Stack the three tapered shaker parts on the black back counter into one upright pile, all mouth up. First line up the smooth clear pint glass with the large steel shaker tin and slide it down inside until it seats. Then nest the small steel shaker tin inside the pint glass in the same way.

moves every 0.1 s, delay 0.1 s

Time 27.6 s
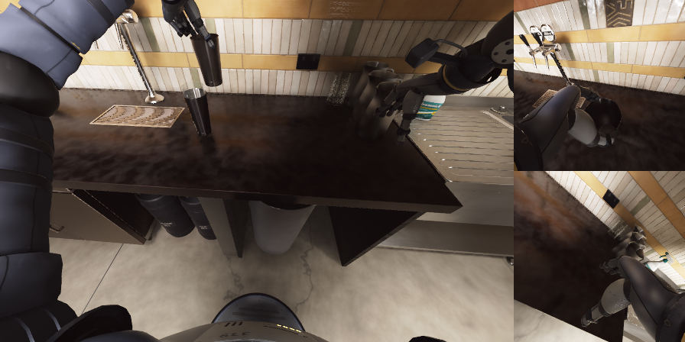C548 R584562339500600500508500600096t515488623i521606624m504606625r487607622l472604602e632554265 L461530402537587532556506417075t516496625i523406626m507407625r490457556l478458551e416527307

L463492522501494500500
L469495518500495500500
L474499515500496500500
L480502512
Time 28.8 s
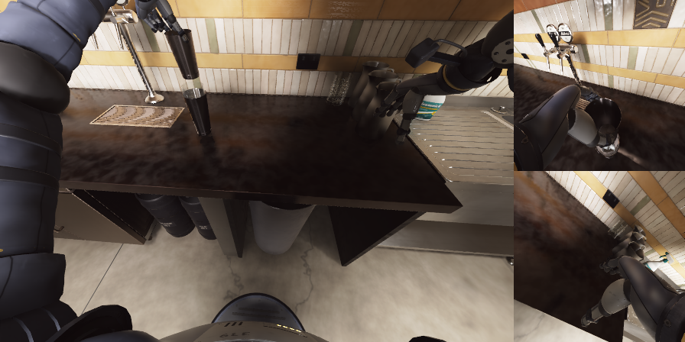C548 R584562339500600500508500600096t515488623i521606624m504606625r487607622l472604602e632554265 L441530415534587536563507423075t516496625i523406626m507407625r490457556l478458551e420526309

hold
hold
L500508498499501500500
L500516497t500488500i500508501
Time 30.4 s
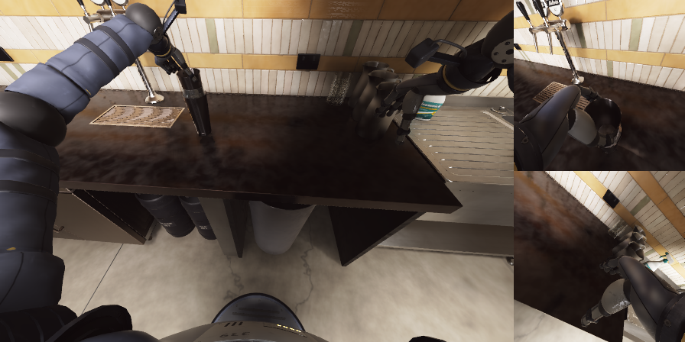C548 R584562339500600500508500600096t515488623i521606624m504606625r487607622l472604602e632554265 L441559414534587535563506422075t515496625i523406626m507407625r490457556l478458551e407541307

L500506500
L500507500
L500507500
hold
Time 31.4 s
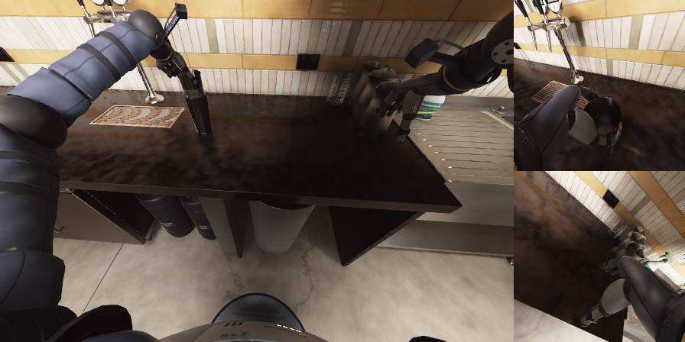C548 R584562339500600500508500600096t515488623i521606624m504606625r487607622l472604602e632554265 L441561414534587535563506422075t516496625i524405626m507407625r490457556l478458551e406543307

L500496500t500503500i500497500m500497500
L500495499t500504500i500496500m500495500
L501492499t500513499i500493499m500489500r500502504l501502502
L500488499t499512499i500494499r500501504l501503503
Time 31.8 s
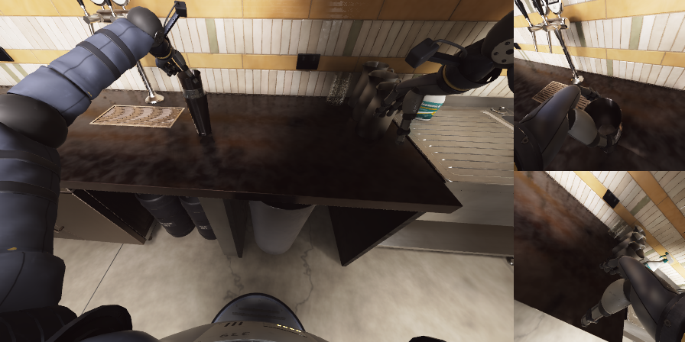C548 R584562339500600500508500600096t515488623i521606624m504606625r487607622l472604602e632554265 L441559414534587535563506422083t516500625i524401626m507403625r490457556l478458551e407542307

L500481496i500496499r500502507l500501504
L499474490r500500504l500501503
L499469481r500500503
L497467472m499499500r500500502l500500502e485485487
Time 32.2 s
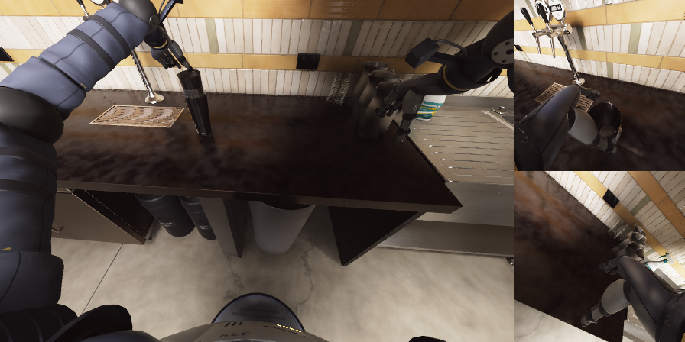C548 R584562339500600500508500600096t515488623i521606624m504606625r487607622l472604602e632554265 L441552412534587535563506422096t516511623i524395624m507394626r490459562l478460555e407539307

L496469462r500500502l500500502e478486482
L496474457r500500502e475491480
L497482460l501500502e478495482
L498489468r500501501e483498486
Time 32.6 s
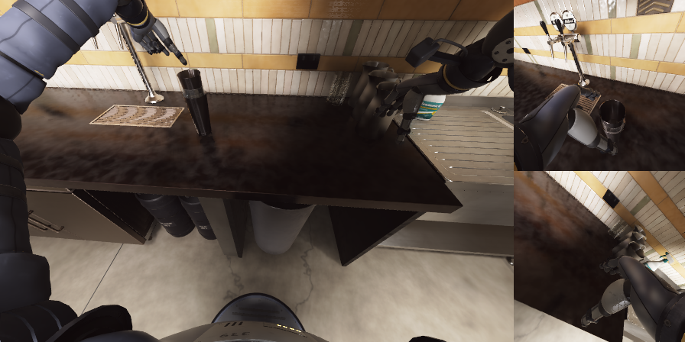C548 R584562339500600500508500600096t515488623i521606624m504606625r487607622l472604602e632554265 L439539398534587535563507423096t516512623i524395624m506394626r490459565l478461558e398534300

L498494479r500501501e488498489
L499497487l500500501
hold
L500500498
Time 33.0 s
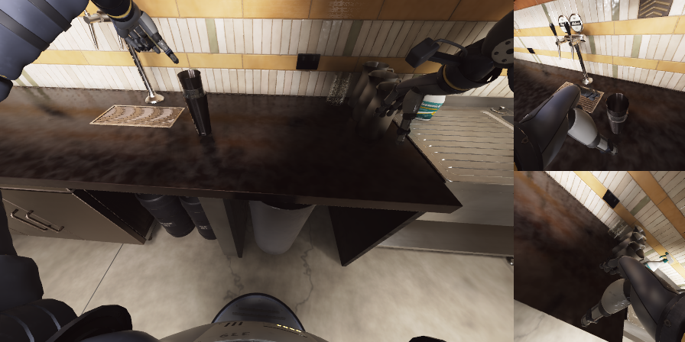C548 R584562339500600500508500600096t515488623i521606624m504606625r487607622l472604602e632554265 L439536388534587535563507423096t516512623i524395624m506394626r490460566l479461559e393533295

hold
hold
hold
hold
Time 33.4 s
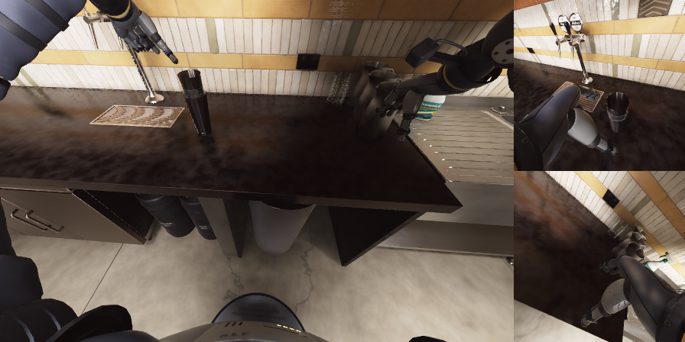C548 R584562339500600500508500600096t515488623i521606624m504606625r487607622l472604602e632554265 L439536387534587535563506422096t516512623i524395624m506394626r490460566l479461560e393533294

hold
hold
hold
hold
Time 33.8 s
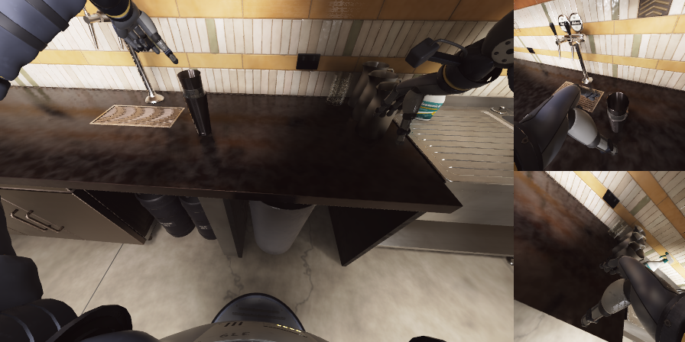C548 R584562339500600500508500600096t515488623i521606624m504606625r487607622l472604602e632554265 L439536387534587535563506422096t516512623i524395624m506394626r490460566l479461560e393533295

hold
hold
hold
hold
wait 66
done
